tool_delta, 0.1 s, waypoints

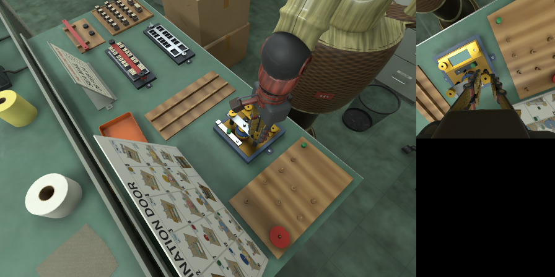R 122 536 296, 0 100 0, 28 0 -96, 22. Base. Camera 635, -4 88 47, 100 4 0

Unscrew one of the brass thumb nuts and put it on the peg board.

R499499500500500461510 B500500500
